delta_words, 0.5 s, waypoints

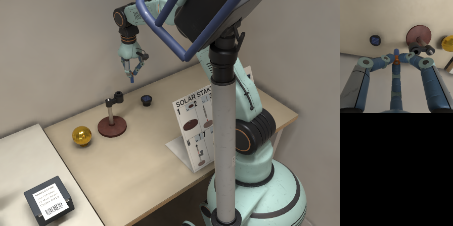R -147 766 1103, 1 100 0, -95 1 -30, 9, tips 0 -12 146, 11 7 146, -11 6 146. Base. Camera 1020, 1 67 74, 100 -2 0

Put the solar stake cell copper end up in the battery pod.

R left 58 down 21 near 32 tipaway 0 close 9t500509495i486494493m513493492
